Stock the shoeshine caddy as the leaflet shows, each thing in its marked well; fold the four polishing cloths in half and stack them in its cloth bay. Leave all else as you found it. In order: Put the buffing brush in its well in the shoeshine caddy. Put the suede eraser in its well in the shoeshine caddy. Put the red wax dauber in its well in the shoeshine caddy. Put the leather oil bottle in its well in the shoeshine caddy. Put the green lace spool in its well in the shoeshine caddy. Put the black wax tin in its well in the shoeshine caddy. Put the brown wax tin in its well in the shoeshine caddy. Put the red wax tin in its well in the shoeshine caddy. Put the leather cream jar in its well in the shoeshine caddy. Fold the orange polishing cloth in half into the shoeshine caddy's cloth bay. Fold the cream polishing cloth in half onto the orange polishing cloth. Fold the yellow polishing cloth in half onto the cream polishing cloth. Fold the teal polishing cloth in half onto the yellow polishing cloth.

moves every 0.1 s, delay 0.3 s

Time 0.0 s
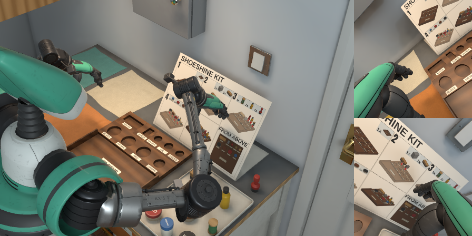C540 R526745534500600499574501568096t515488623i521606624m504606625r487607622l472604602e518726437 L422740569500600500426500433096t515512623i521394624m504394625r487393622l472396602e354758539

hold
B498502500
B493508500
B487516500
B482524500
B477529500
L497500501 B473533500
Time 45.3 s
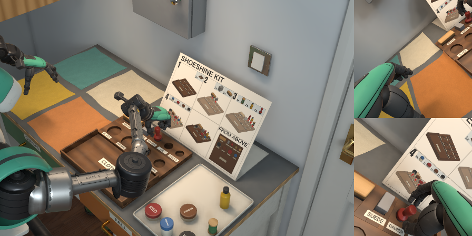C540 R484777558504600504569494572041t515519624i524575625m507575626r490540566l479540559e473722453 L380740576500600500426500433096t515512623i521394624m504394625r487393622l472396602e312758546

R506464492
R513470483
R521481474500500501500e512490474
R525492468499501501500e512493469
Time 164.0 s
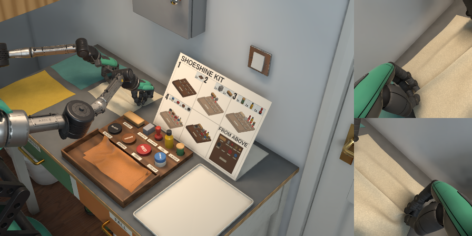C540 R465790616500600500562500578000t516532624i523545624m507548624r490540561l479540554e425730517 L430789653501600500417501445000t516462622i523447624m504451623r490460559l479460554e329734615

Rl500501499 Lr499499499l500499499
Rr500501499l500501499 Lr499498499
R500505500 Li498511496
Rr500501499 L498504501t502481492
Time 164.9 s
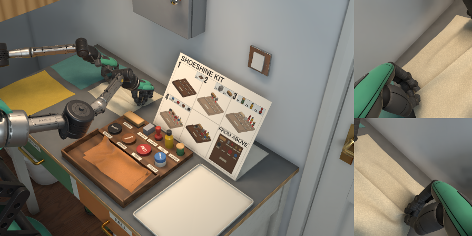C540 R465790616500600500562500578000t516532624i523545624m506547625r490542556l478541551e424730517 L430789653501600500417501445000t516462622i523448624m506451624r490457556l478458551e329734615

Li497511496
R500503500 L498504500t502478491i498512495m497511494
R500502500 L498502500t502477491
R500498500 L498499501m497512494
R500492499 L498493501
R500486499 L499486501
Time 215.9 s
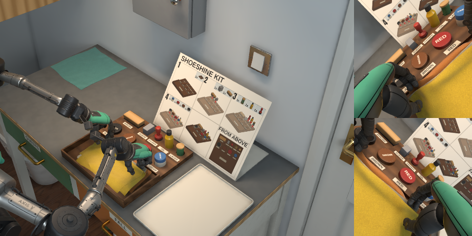C540 R468783516500600500556500583026t515526625i524567626m506567626r490540566l478539560e437729412 L436782551500600500421500439026t515474624i523432625m506432625r490460566l479461560e339726575

R498494498t500505500 L498494499t500495500i500504500m500505500
R497490497t500504499i500497499m500498499 L497491498i500501500m500502500
R494490496t500510497i499495498m500495498r500501498l501500498 L495491494t501490497i500505499m500505498r500500498l500500498
R489494494t500501500i500501500m501500500r500500501l501500500 L491494490t500498500i500501500m500502500r499500500l501500500
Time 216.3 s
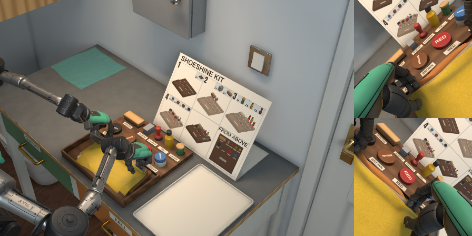C540 R468782515500600500556500583017t515530625i524562626m506562626r490540566l478539560e437729412 L436781551500600500421500439018t515470624i523436625m506437626r490460566l479461560e339725575

R485498491500500501500i500502501m500501501r500500501 L489499488t501492498i499505499m500505498r500500499l500500499
R484500490 L489501487t499504502i500500501m500498501r500500501l500500501e498499502
R485502491 L489502486e498499501
R485503491 L489501487t499505501e498501501
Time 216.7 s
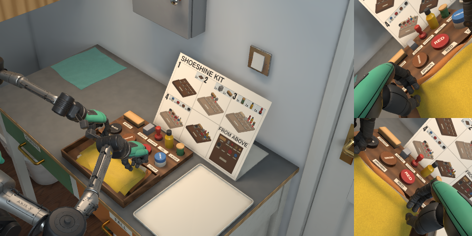C540 R465779513500600500556500583009t515535623i523560625m507560625r490540565l479539559e436727410 L433778548500600500421500439009t515464623i523439625m506440625r490460565l479461559e338725576

R484503491 L488503487e497503501
R484504491 L488505488
R487505491 L490506489
R490508492 L492507491
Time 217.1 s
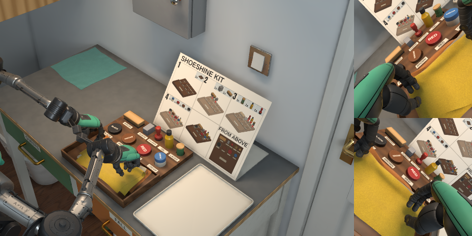C540 R458780509500600500557500582014t515533624i524562626m506561626r490540566l479539559e435724405 L428779542500600500421500439013t515467624i523439626m506439625r490460566l478461560e337725576

R493508494 L494507494
R496505497 L496505496
R498503498 L498503498
L499501499
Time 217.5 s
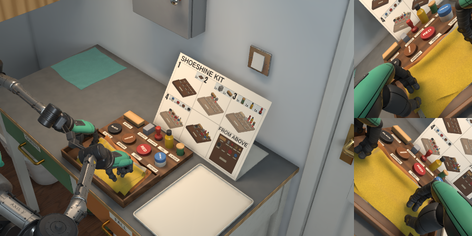C540 R453783505500600500557500582014t515533624i524562626m506561626r490540566l479539559e433722401 L424782538500600500421500439013t515467624i523439626m506439625r490460566l478461560e336727576

hold
hold
hold
R500500500 L500500500
R500501500 L500501500
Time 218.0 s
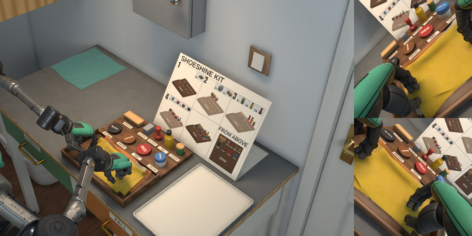C540 R452784505500600500557500582014t515533624i524562626m506561626r490540566l479539559e433722400 L423783537500600500421500439013t515467624i524439626m506439625r490460566l478461560e336728576

R499503500 L500502500
R499503500 L500503500
R500502500 L499503500
R500502500 L499502500
L500501500
hold
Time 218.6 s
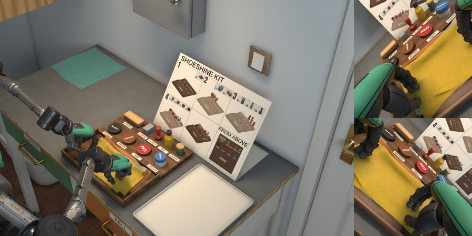C540 R452785505500600500557500582014t515533624i524562626m506561626r490540566l479539559e433722400 L423784537500600500421500439013t515467624i524439626m506439625r490460566l478461560e336728576

R500500500 L500500500
hold
hold
R500500500
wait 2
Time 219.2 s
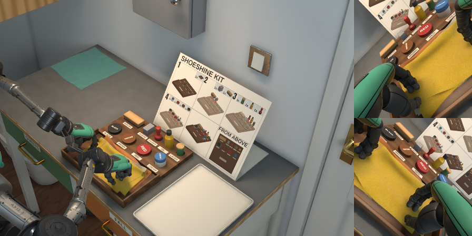C540 R452786505500600500557500582014t515533624i524562626m506561626r490540566l479539559e433723400 L423785537500600500421500439013t515467624i524439626m506439625r490460566l478461560e336729575

hold
L500500500
R500501500 L500501500
hold
R499502500 L499502500
hold
R500501500 L500501500
R500501500
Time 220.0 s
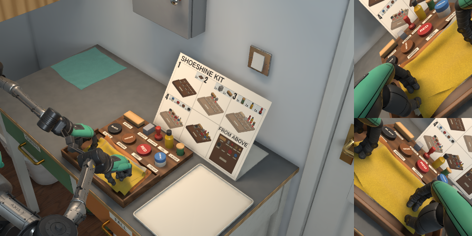C540 R452786505500600500557500582014t515533624i524562626m506561626r490540566l479539559e433723400 L423785537500600500421500439013t515467624i523439626m506439625r490460566l478461560e336729575

L500500500
Rm500501499 Li500499499
R500500500i500499499 Lm501499500
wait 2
Rm501501501
hold
